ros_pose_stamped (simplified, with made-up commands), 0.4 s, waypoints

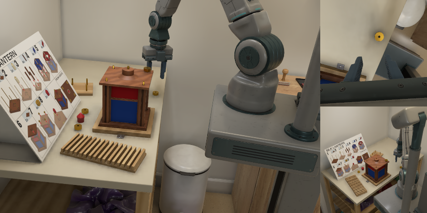R 412 -258 101, 0 0 -100, -85 -53 0, 45. Base. Camera 171 1045 619, 14 -89 -44, -98 -20 8
pose: {position: {x: 0.4120, y: -0.2577, z: 0.1010}, orientation: {x: -0.875, y: 0.484, z: 0.000, w: 0.001}}
gripper: {position: 0.0453}
base: {forward: 0.0000, left: 0.0000, turn_left: 0.000}

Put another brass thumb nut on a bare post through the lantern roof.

pose: {position: {x: 0.4111, y: -0.2929, z: 0.0430}, orientation: {x: -0.940, y: 0.341, z: -0.001, w: 0.000}}
base: {forward: 0.0001, left: 0.0000, turn_left: 0.000}
